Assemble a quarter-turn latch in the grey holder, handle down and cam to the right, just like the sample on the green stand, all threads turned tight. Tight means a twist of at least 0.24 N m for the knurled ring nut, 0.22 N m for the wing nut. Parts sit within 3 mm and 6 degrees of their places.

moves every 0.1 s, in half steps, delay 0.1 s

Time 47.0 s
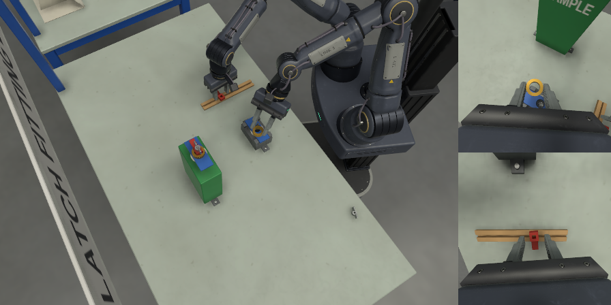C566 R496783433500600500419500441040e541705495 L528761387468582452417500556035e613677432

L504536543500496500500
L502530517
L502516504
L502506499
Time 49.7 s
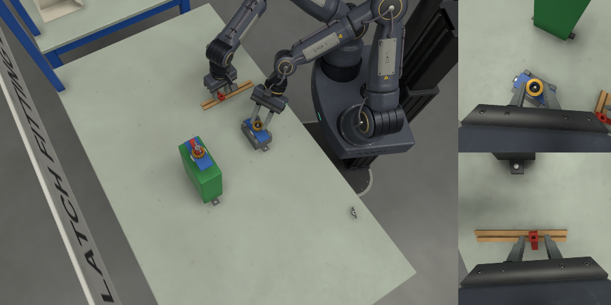C566 R496783433500600500419500441040e541705495 L528771394469582451416501554035e611683441

L502512499
L502510499
hold
L502498499
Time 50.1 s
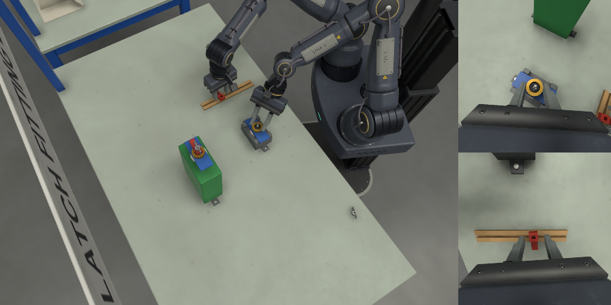C566 R496783433500600500419500441040e541705495 L528773394469582451416501554035e610684442

hold
hold
hold
hold
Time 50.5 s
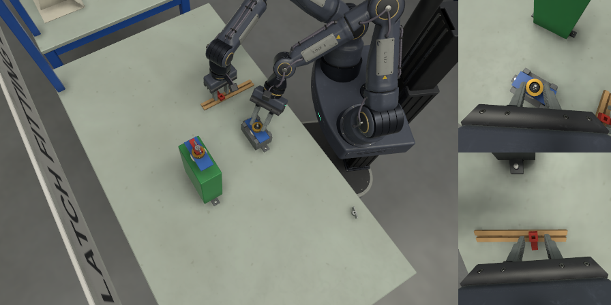C566 R496783433500600500419500441040e541706495 L528773394469582451416501554035e610684442

hold
L502500499500500500515
hold
hold
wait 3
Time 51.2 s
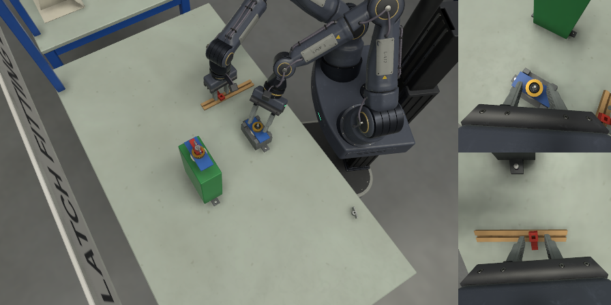C566 R496783433500600500419500441040e541705495 L528773394470582451416501554050e610684442

L504498498504494500500
L504500498519474493500
L504502498534452487500
L501502497543432487500
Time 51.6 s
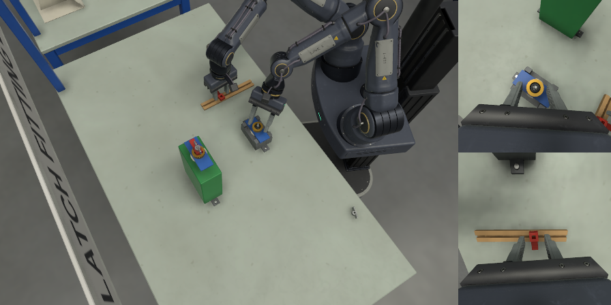C566 R496783433500600500419500441040e541705495 L528774394478587455410499543050e608683440

L504502498542422490500
L504502500541412497500
L504502503538408503500
L504502503533404508500
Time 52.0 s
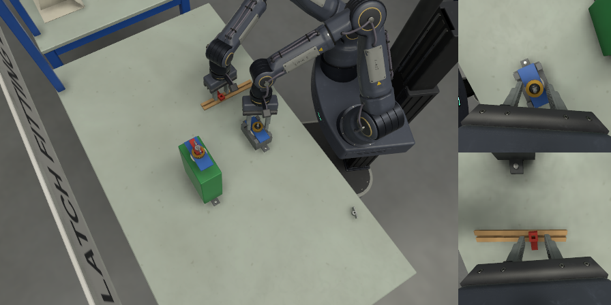C566 R496783433500600500419500441040e541705495 L528774394502598478401499486050e595682431

L502502504528400511500
L501502502521394514500
L501502502513402513476e495516521
L501500502506436508500
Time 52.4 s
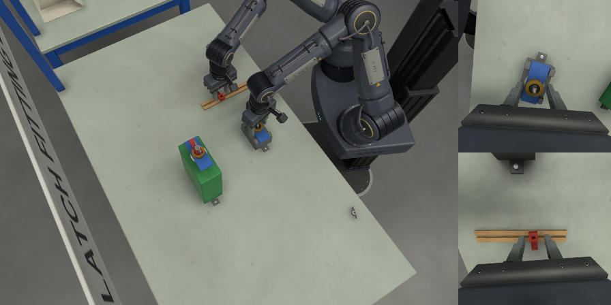C566 R496783433500600500419500441040e541705495 L528775395502600498436500423050e590682429

hold
hold
hold
hold
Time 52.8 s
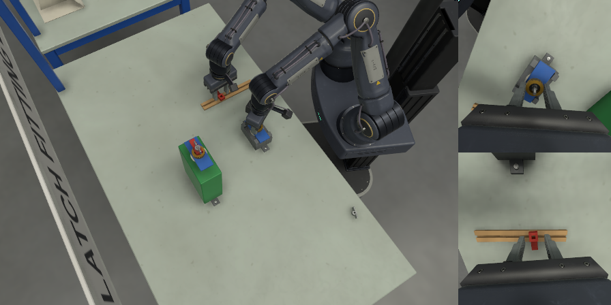C566 R496783433500600500419500441040e541705495 L528775395500600500451500413035e590684432

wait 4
L504500498
hold
hold
L504500498500550500500
L504500498500598500500
L504500498500622500500
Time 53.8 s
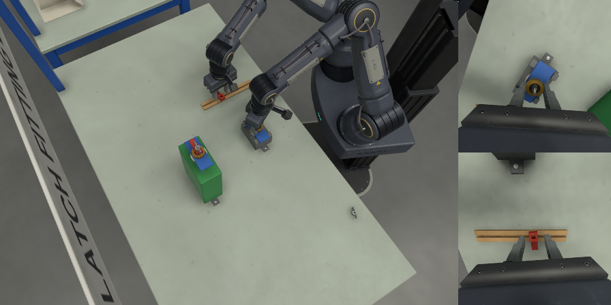C566 R496783433500600500419500441040e541705495 L528775395500600500440500420035e590683430

L504500498500626500500
L504500498500626500500e502474438
L503500496500626500500
L503500496500624500500
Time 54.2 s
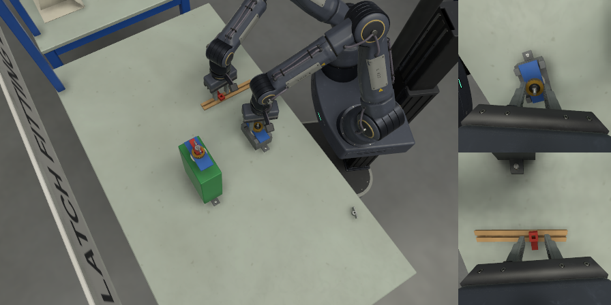C566 R496783433500600500419500441040e541705495 L528775395500600500400500495035e592676417

L503500496501626502500
L503500496501624502500e499488445
L502500499500624500500
L502500499498622501500
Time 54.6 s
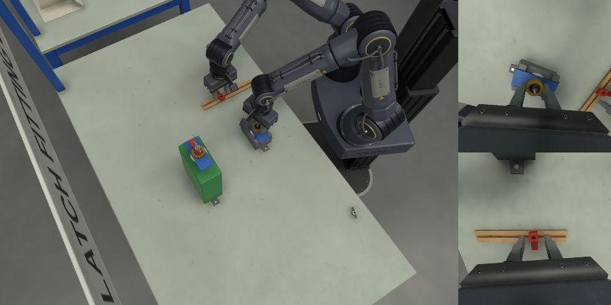C566 R496783433500600500419500441040e541705495 L528775395500600501434499575035e593672404

L502500499500624500500
L502500499500626500500
L502500499500626500500
L502500499501626502500e496500462
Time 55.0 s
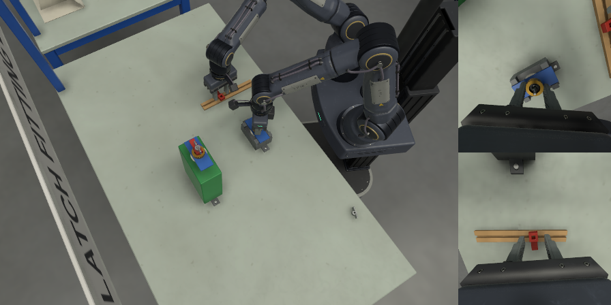C566 R496783433500600500419500441040e541705495 L528775395501600500517500599035e592671393

L502500499501626502500
L502500499500622500500
L502500499500626500500
L503500501500624500500
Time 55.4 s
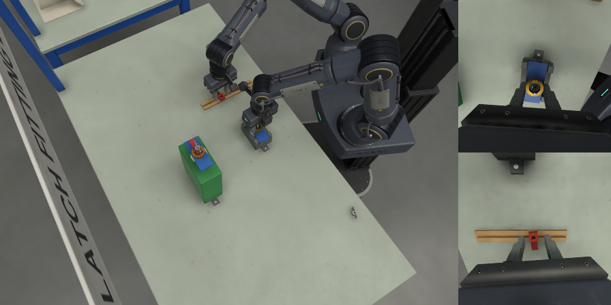C566 R496783433500600500419500441040e541705495 L528775395500600500588500548035e592671385

L504500500500626500500
L504498500500624500500e496506475
L504498498500626500500
L504498498500626500500
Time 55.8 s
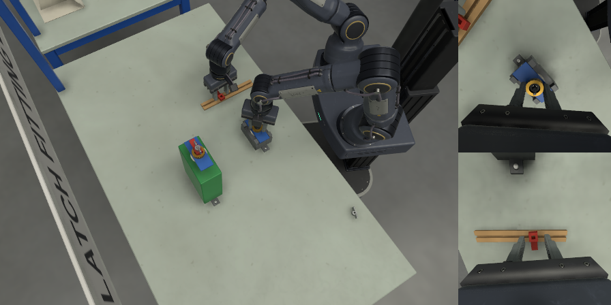C566 R496783433500600500419500441040e541705495 L528775395500600500593500462035e591672378

L504498498500616500510
L504498500500576500500
L504498500498530501500
hold
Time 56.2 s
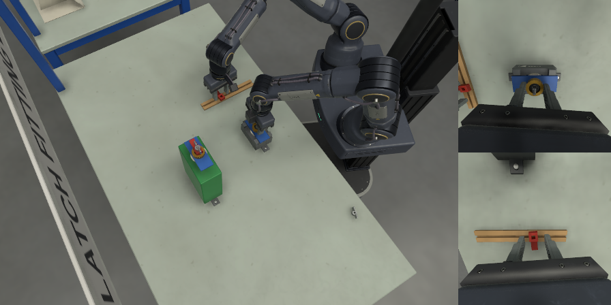C566 R496783433500600500419500441040e541705495 L528775395500600501541501409035e591674373

L504498498
hold
hold
hold
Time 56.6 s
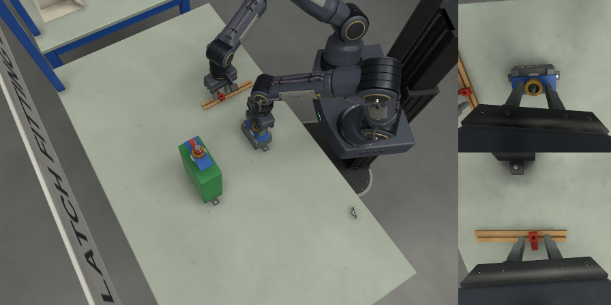C566 R496783433500600500419500441040e541705495 L528775394499600500539500408045e591673373

hold
hold
hold
L501498502
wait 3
L503500501500450500500
L503500501502400499500e500494527
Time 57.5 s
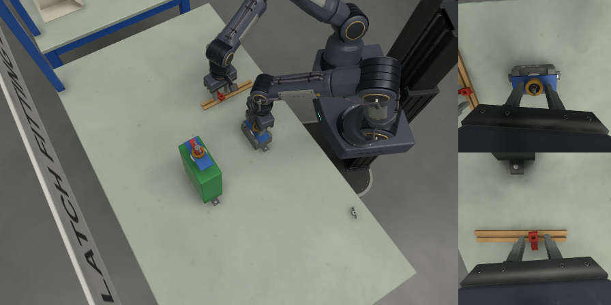C566 R496783433500600500419500441040e541705495 L528775395499600500539500408045e591673373

L503500501502376499500
L501498502500378500500
L503498501499376498500
L503498501500374500500
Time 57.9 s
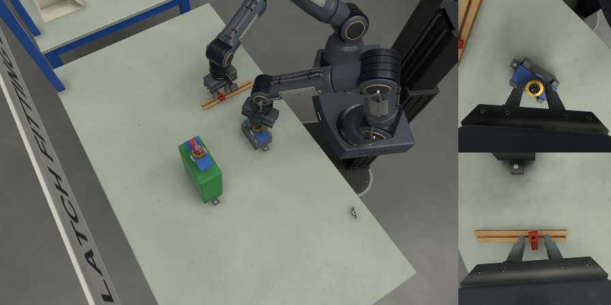C566 R496783433500600500419500441040e541705495 L528776395500600500592500462045e591672378

L503498501500374500500e501496538
L503500501500376500500
L501498502500374500500
L502500499499374498500
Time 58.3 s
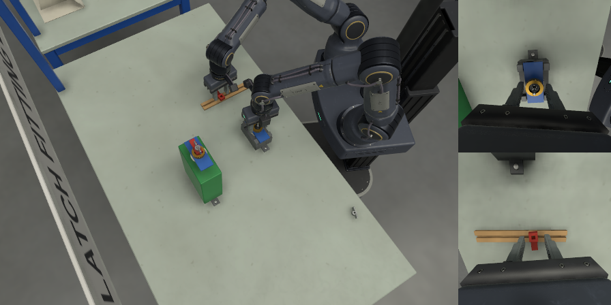C566 R496783433500600500419500441040e541705495 L528775395500600500587500549045e592671385

L502498499499374498500e498502546
L503498501500374500500
L501498502500374500500
L503500501500374500500e497504551
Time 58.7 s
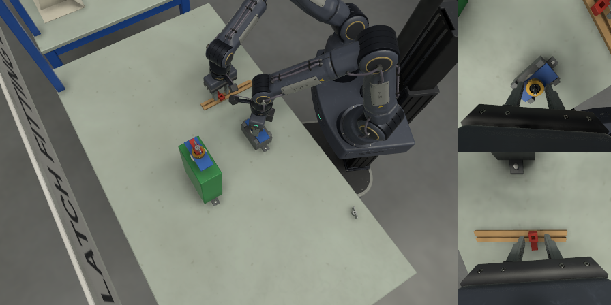C566 R496783433500600500419500441040e541706495 L528775395500600500516500599045e593671394

L502500499500378500500
L503500501500374500500
L503500501500374500500e495514561
L503498501500376500500
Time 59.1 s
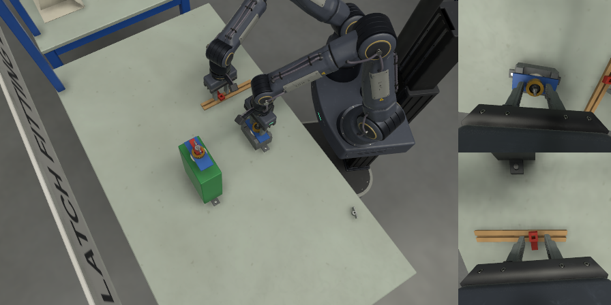C566 R496783433500600500419500441040e541705495 L528775395500600500433500574045e592672404

L503498501500374500500
L502500499500374500500
L502500499500374500500e490532568
L500500500500374500500
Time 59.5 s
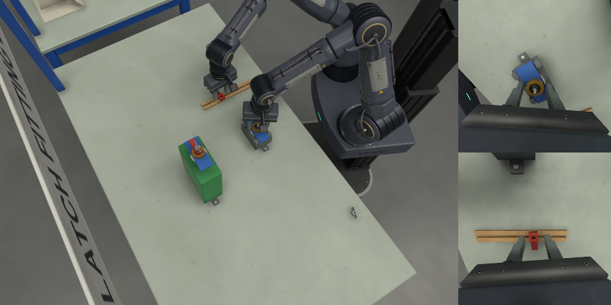C566 R496783433500600500419500441040e541705495 L528775395500600500400500494045e592676417

L501498502500376500500
L502498499500384500481
L502500499500424500500
L502500499500472500500
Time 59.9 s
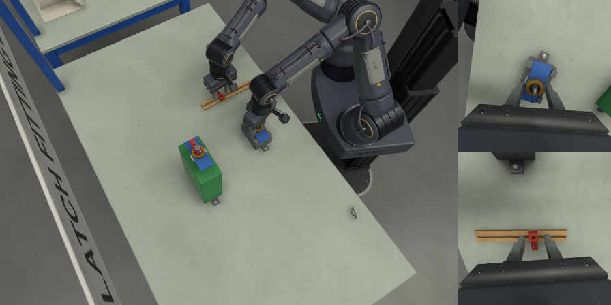C566 R496783433500600500419500441040e541705495 L528775395500600500442500419045e590683430

hold
hold
hold
hold
hold
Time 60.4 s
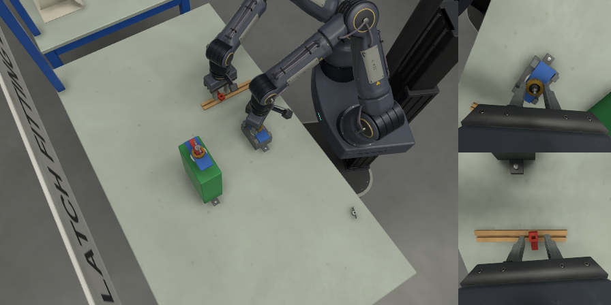C566 R496783433500600500419500441040e541705495 L528775395500600500452500412034e590684431

hold
hold
L504498498
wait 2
L504498498500550500500
L504498498500600500500
L504498498500622500500e506468445
L504498498500622500500
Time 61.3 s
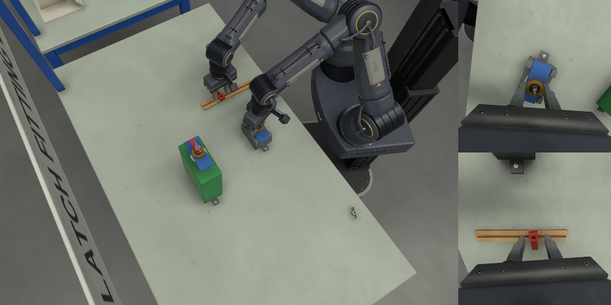C566 R496783433500600500419500441040e541705495 L528775395500600500425500433034e591681426

L504498498500626500500
L503498496500628500500
L503498496500628500500
L504498498500626500500
